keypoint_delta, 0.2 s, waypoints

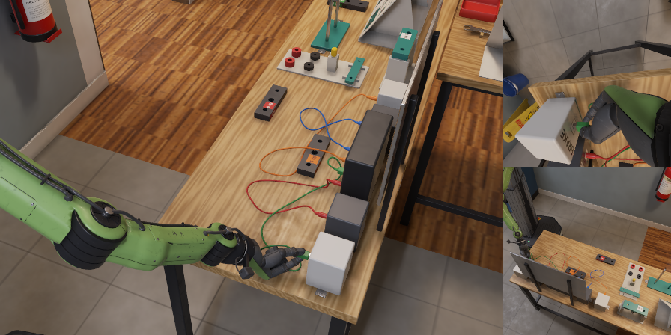R 103 991 714, 93 8 37, -9 100 1, 0, tips 14 37 124, 16 58 126, 7 44 63, -10 43 56. Base. Camera 1042, 0 71 71, 100 0 0

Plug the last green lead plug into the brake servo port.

R505499497501494500501503500t505525489i505473487m500500500r500500500 B500500500
